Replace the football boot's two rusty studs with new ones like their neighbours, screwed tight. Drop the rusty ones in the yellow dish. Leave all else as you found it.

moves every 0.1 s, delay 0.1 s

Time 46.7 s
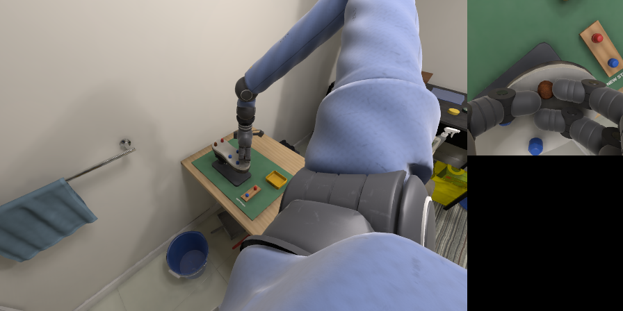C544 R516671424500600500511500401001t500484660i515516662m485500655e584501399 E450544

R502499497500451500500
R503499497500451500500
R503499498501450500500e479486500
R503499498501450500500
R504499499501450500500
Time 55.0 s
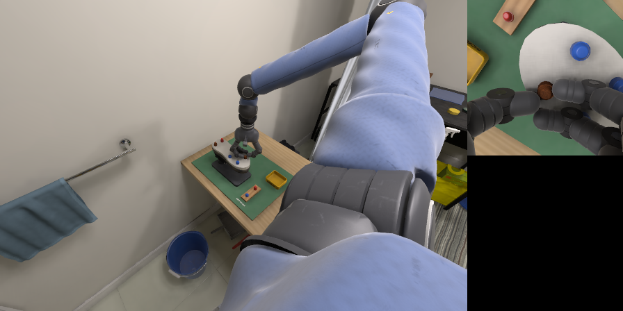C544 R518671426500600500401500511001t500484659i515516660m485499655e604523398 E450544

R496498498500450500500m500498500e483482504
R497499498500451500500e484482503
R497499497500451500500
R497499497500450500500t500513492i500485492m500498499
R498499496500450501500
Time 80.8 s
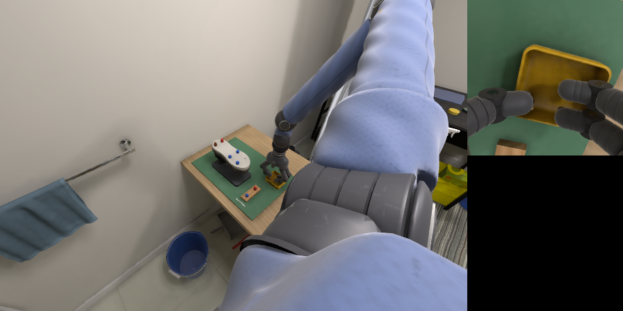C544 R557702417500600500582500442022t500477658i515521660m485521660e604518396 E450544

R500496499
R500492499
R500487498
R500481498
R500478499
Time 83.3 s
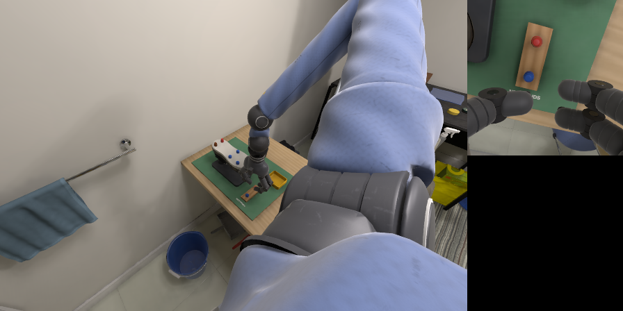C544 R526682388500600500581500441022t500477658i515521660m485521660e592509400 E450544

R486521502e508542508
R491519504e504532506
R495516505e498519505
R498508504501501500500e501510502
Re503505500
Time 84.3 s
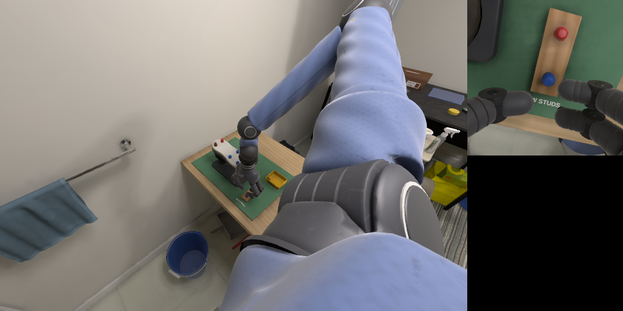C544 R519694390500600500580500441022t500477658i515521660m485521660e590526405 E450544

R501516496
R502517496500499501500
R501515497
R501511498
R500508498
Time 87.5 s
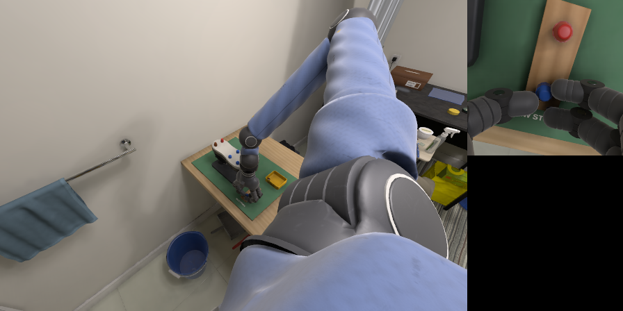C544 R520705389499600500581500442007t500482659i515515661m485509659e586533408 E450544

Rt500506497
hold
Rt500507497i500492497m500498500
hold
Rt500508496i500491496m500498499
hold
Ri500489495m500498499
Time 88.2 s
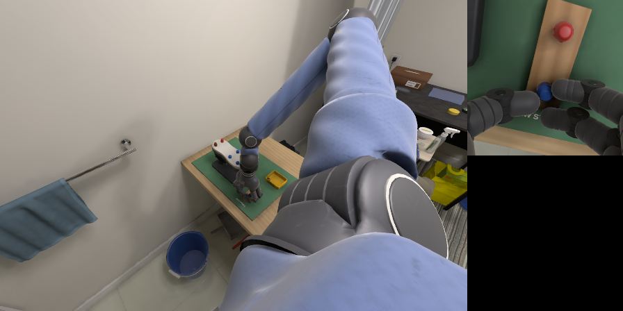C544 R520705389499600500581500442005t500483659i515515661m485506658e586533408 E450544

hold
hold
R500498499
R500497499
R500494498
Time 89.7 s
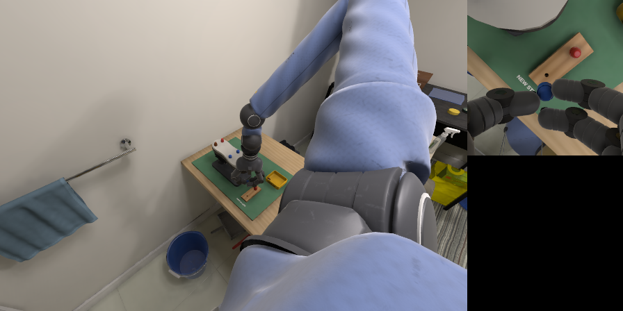C544 R521680392500600500600500504004t500483659i515515662m485504657e587508401 E450544

R502456527499458500500e496455481
R500461537500456500500e491460484
R499470542500457499500
R499481543500461499500
R499490539500467500500
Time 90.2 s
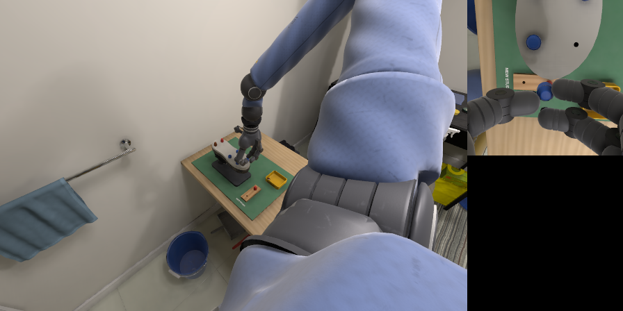C544 R521661411500600500568500573004t500483659i515515662m485504657e583485393 E450544

R500496528501477500500
R501499516501486500500
R500499507501492500500
R500498504501495500500
R499499502
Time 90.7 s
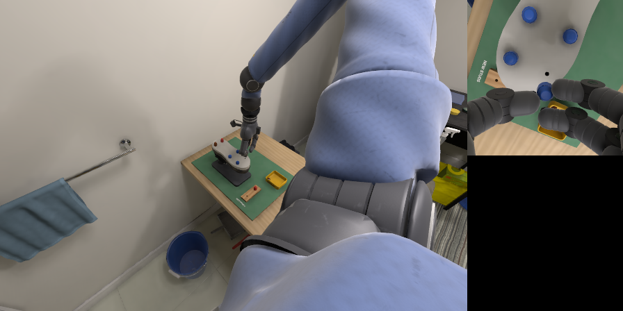C544 R520660423500600500540500592004t500483659i515515662m485504657e578483392 E450544

R500501500500499500500
R500501498
R500500498
hold
hold
R500499498
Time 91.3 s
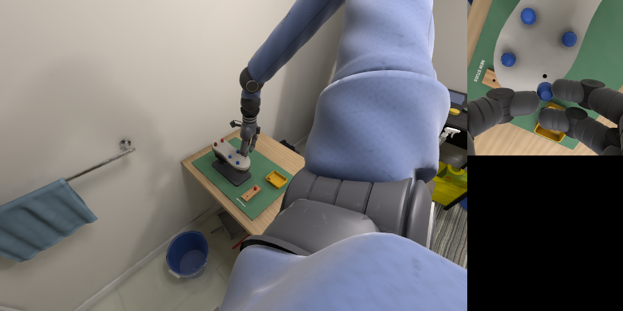C544 R520661423500600500538500592004t500483659i515515662m485504657e577483393 E450544

R500503498
R500507499
R500510499
R500511499
R500510499t500507496i500488493
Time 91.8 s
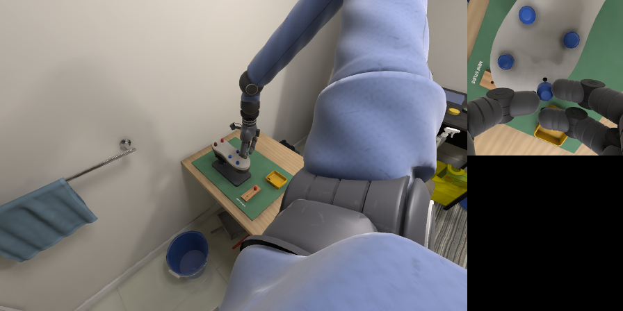C544 R520665423500600500538500592004t500483659i515515662m485504657e576486395 E450544

R500507498
R500504498
R500503498
R500503499
R500503499
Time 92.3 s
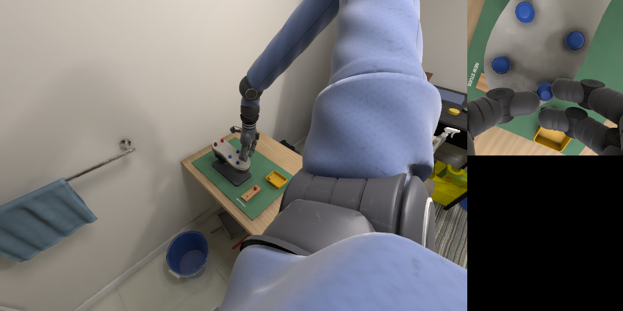C544 R520669423500600500538500592004t500483659i515515661m485504657e576490397 E450544

R500502499
hold
R500500499
hold
hold
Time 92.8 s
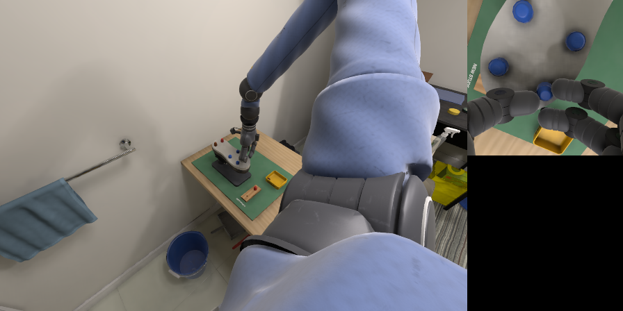C544 R520670423500600500538500592004t500483659i515515661m485504657e575491398 E450544

hold
R500499498t500509495i500487493m500498499
R500500498500501500500t500510495
R500500498500504500500i500486493m500498499
R500499498500508500500t500510495
R500499498500516500500
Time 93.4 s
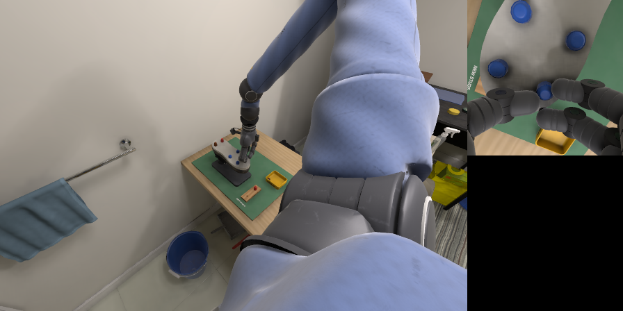C544 R520671423500600500542500591003t500483660i515515661m485502656e576492398 E450544

R499500497501526500500
R499500497501537500500e514514502
R498499497500545500500
R498500497500548500500
R497500497500549500500
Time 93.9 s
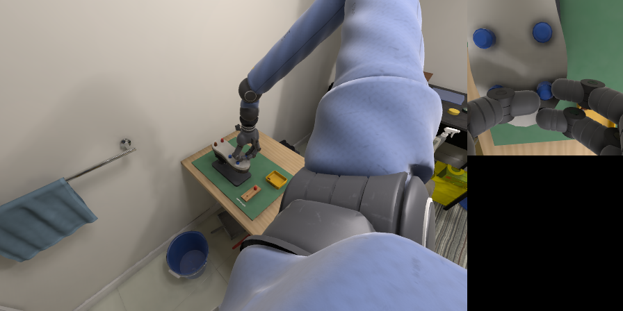C544 R519671422500600500588500548003t500483660i515515662m485502656e582496398 E450544

R497500498500550500500
R497500499500550500500
R497500499500550500500
R497499500500549500500e512520502
R498500500500549500500
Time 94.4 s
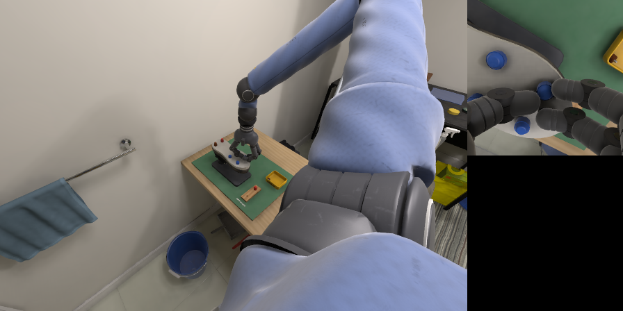C544 R517671422500600500591500458003t500483660i515515662m485502656e592507399 E450544

R498500501500549500500
R498499501500549500500
R499500501500550500500
R499500502500550500500
R500499502500549500500
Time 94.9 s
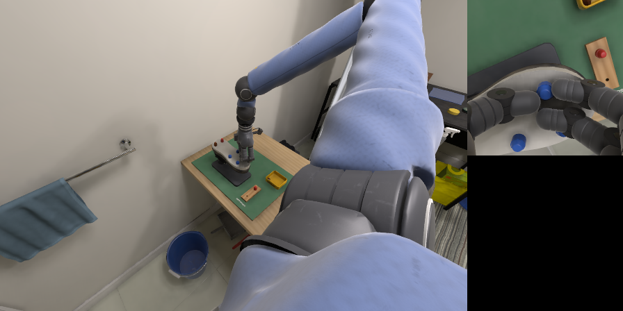C544 R516671424500600500520500402003t500484660i515515662m485502656e598516399 E450544

R501499501500549500500
R501500501500549500500
R502500501500549500500
R502499501500549500500
R503500500500549500500
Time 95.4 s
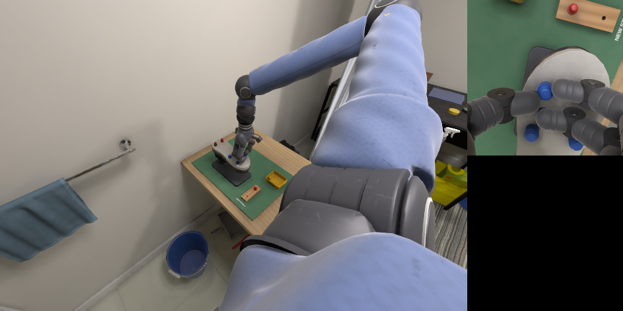C544 R517671425500600500433500426002t500484660i515515662m485502656e604525398 E450544

R503500500500549500500i500485491
R503500499500549500500
R504500499500549500500
R504499498500549500500
R504499497501549500500
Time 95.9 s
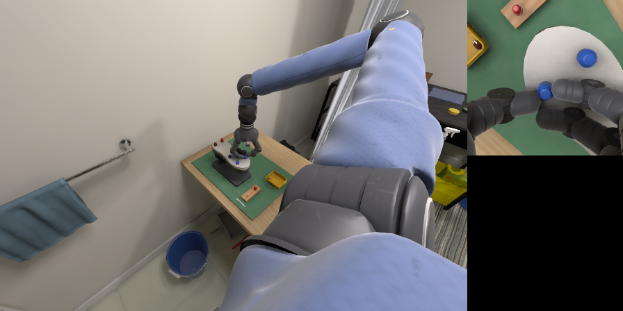C544 R518671426500600500400500510002t500484660i515516662m485502656e609533397 E450544

R503499497501549500500
R503500496500549500500
R502500496500548500500
R502499496500544500500
R501499496500538500500
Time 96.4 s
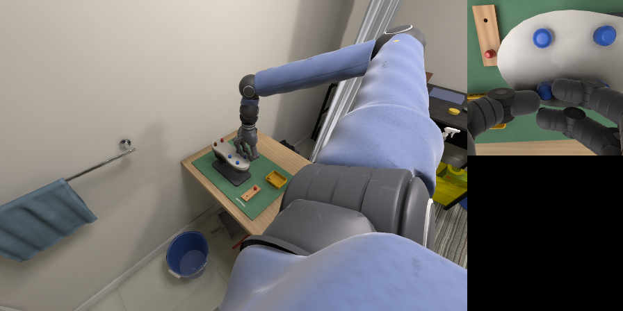C544 R520671425500600500447500585002t500484660i515516662m485502656e613540395 E450544

R501500497500528500500
R500499498500514500500
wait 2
Rt500508496i500487493
Rt500504498i500494497
Rt500499500i500501500m500501500
Rt500498500i500502500m500502500
Rt500496500i500504500m500504500
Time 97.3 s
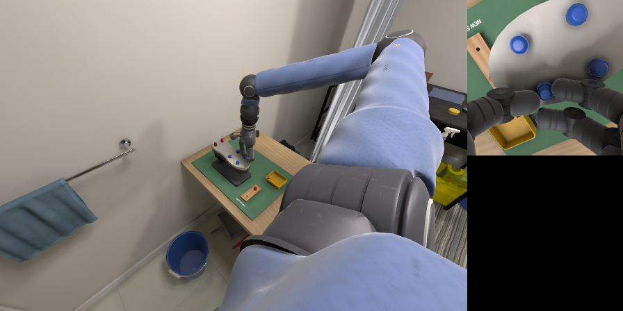C544 R520671425500600500479500598003t500483660i515516661m485502656e615543394 E450544

Rt500495500i500505500m500505500
Rt500495499i500504499m500513502
Rt500498499i500501499m500512503
Rt500500499m500510503
hold
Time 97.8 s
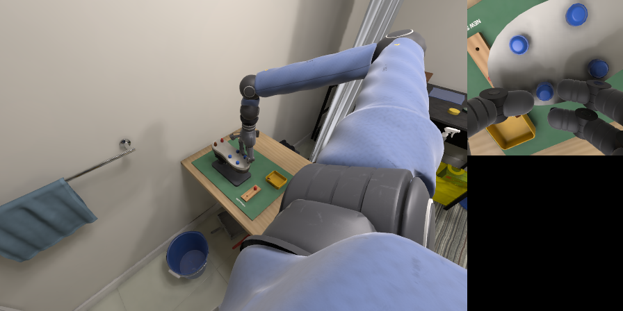C544 R520671425500600500478500598017t500478659i515520661m485515658e615543394 E450544

Rt500501500
Rt500501500m500502501
R501498498
R500496499500489500500e503506499
R499494499500475500500e500502500
R499496500500463500500e499495501
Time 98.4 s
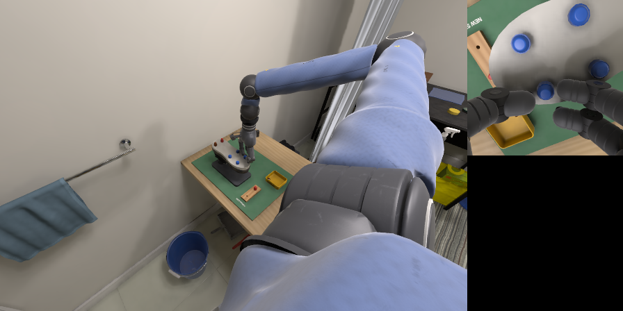C544 R520671425500600500472500596018t500479659i515520661m485519660e615544394 E450544

R499497501501456500500
R498498501501453500500
R497498500500452500500
R497498500500452500500
R497498500500452500500
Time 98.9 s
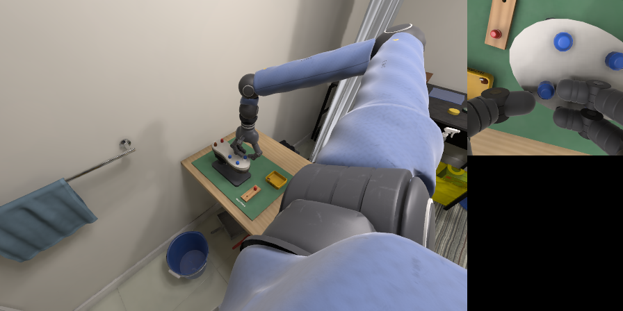C544 R519670426500600500411500545018t500479659i515520661m485519660e612539395 E450544

R498499498500452500500
R497498498500452500500
R497498498500452500500
R497498497500451500500e494491502
R497498496500452501500
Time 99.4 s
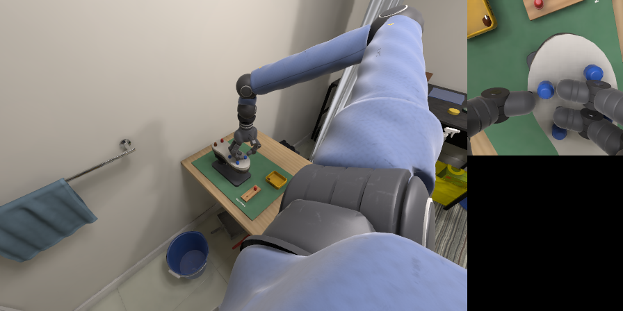C544 R517670426500600500410500457018t500479659i515520661m485519660e607530397 E450544

R499498496500452500500
R499498496500452500500
R498498495500452500500
R499498495500452501500
R500498495500452501500
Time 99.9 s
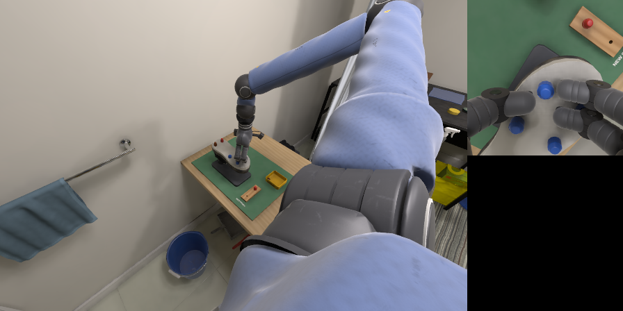C544 R516670424500600500480500402018t500479659i515520661m485519660e602522398 E450544

R501498496501452500500
R501498496501452500500
R502498496500452500500
R502499496500452500500
R503498497500452500500
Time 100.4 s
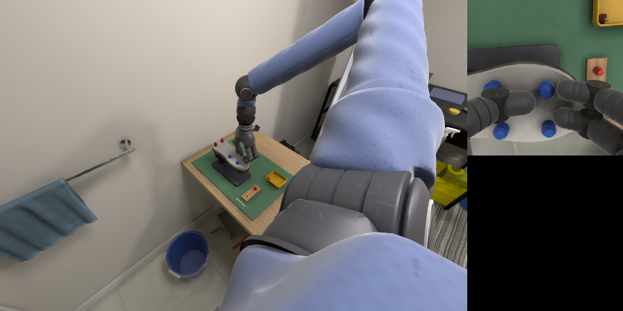C544 R517670423500600500566500425018t500479659i515520661m485519660e598514398 E450544

R504498497500452500500e488484500
R503498498500452500500e488483500
R503499498500452500500
R503499498500452500500
R503498499500452501500
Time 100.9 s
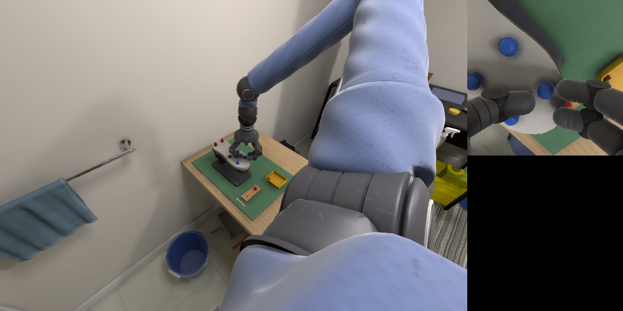C544 R518670422500600500600500506018t500479659i515520661m485519660e590504398 E450544

R503498500500452500500
R503498501500454500500e482486501
R502500501500460500500
R501501500500469500500
R501500499500483500500
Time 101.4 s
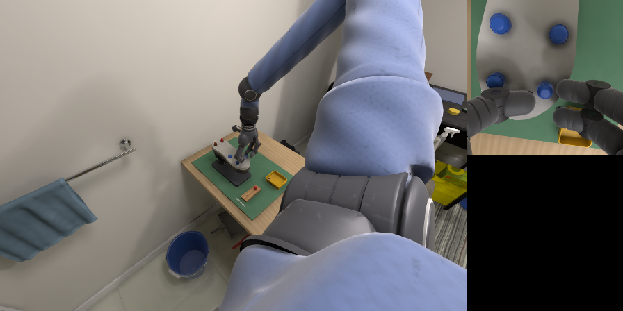C544 R520670423500600500560500580018t500479659i515520661m485519660e582496398 E450544

hold
hold
hold
Rt500505500i500494499m500495500
R500499499500501500500
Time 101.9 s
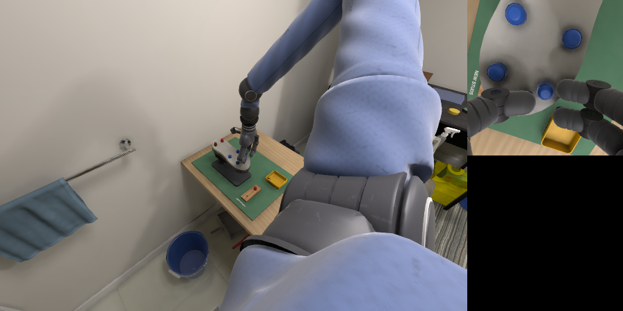C544 R520671423500600500547500588018t500479659i515520661m485519660e580495398 E450544

Rt500505500m500495500
R500498498500501500500t500501500i500495500m500495500
Rt500499499i500501500m500495500
R500499498500502500500i500500499m500495500
R500499498500504500500i500500499m500495500
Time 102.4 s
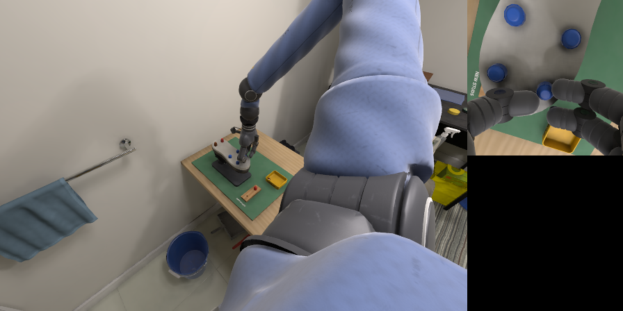C544 R520671423500600500548500588009t500483659i515515661m485512660e580495398 E450544

R500498498501508500500t500503499i500497499m500499499
R500498498501517500500t500508497i500493497m500497497
R499498497500526500500t500512494i500490495m500494495
R499499497500536500500t500512494i500489495m500494496
R498499497500544500500t500512493i500487494m500495498
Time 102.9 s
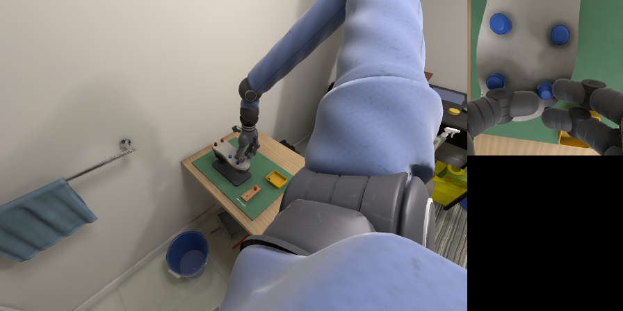C544 R520671423500600500569500572005t500484658i515516660m485506657e583497398 E450544

R498499497500547500500
R498499498500547500500t500512493i500486494m500498500
R498499498500547500500i500486493
R498499499500548500500
R498499499500548500500e513518501
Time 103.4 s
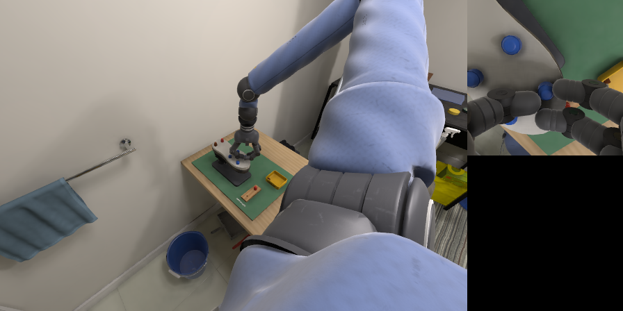C544 R518670422500600500600500494002t500484659i515516661m485501655e592506398 E450544

R498499499500548500500
R498499500500549500500
R499499500500550500500
R499499500500550500500
R499499501500550500500
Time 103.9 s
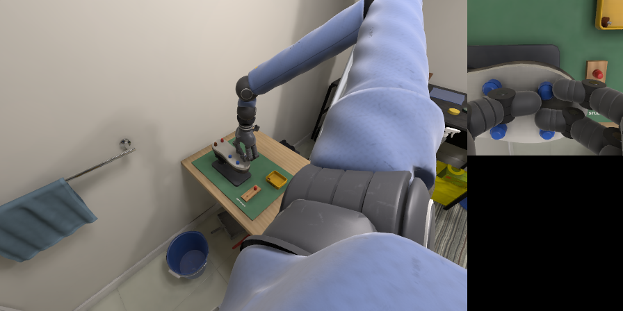C544 R517670423500600500555500416002t500484659i515516661m485501655e599516398 E450544

R500499501500550500500
R500499501500550500500
R501499501500549500500
R501499501500549500500
R502499500500550500500
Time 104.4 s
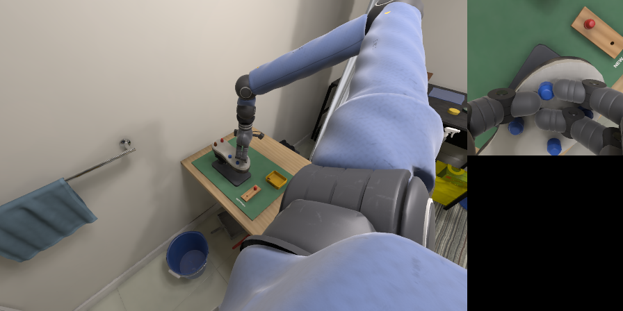C544 R516670425500600500464500407002t500484659i515517661m485501655e604525398 E450544

R502499500500550500500
R503499500500550500500
R503499499500550500500
R503499499501550500500
R503499499501548500500
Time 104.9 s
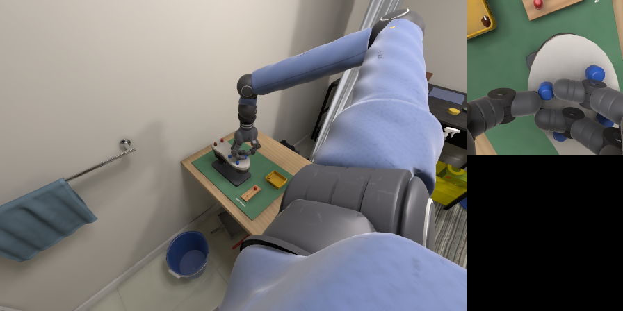C544 R518671426500600500403499475002t500485659i515517661m485501655e609533397 E450544

R503499498500548500500
R502499498500548500500
R502499497500548500500e507514497
R502499497500547500500
R502499497500547500500
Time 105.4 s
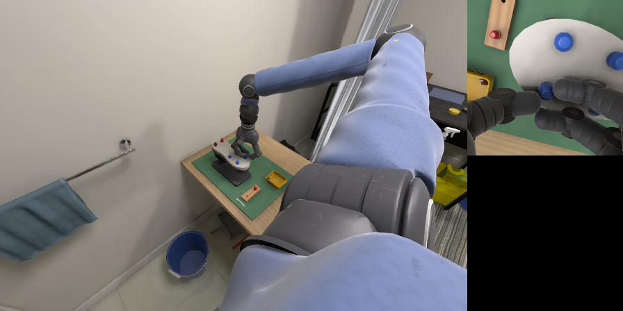C544 R519670426499600500421499562001t500485659i515517661m485501655e614541395 E450544

R502499497500547500500
R501499497500542500500
R501499497500535500500
R501499498500522500500
hold
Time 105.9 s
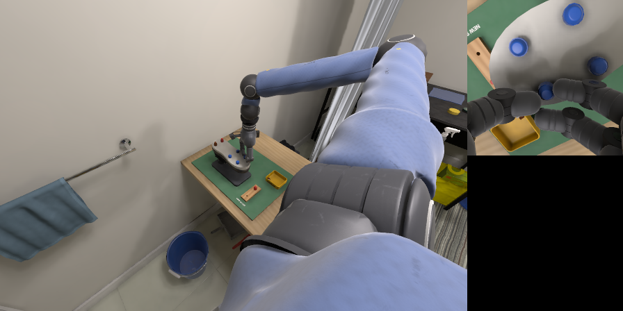C544 R520670424499600500490500599001t500485659i515517661m485501655e617546394 E450544

hold
Rt500510494i500487494
Rt500504498i500494498
Rt500499500i500501500
Rt500498500i500502500m500502500
Rt500497500i500504500m500504500
Rt500496500i500505500m500505500
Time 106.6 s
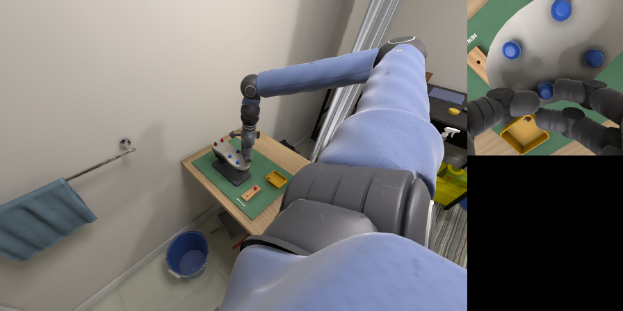C544 R520671424499600500497500600004t500483659i515517661m485502655e617546393 E450544

Rt500496499i500504499m500514502
Ri500500499m500514503
Rm500511504
Rm500506503
hold
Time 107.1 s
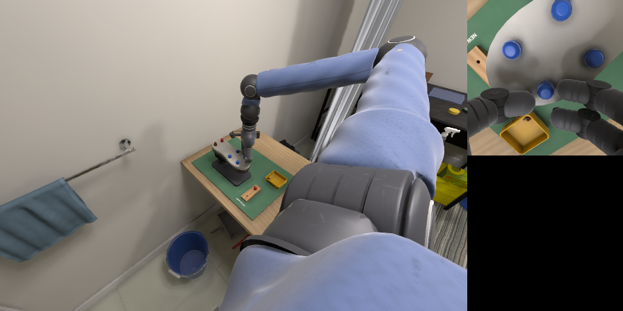C544 R520670424499600500497500600017t500479658i515520661m485517659e617546393 E450544

hold
R500498498500499500500
R500497499500489500500t500501500m500501500e498498501
R500495500500474500500e497498501
R499496501500463500500e496497502
R499497501500456500500
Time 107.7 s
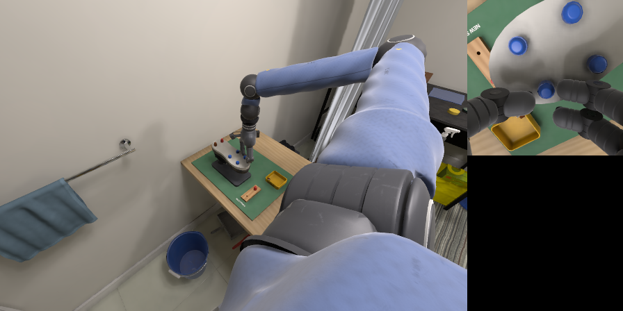C544 R520670424500600500478500598018t500479658i515520661m485519660e616545394 E450544

R499498501501454500500
R498498501501454500500e488478505
R498498501500455500500e485469506
R497497501500455500500
R497498499500454500500
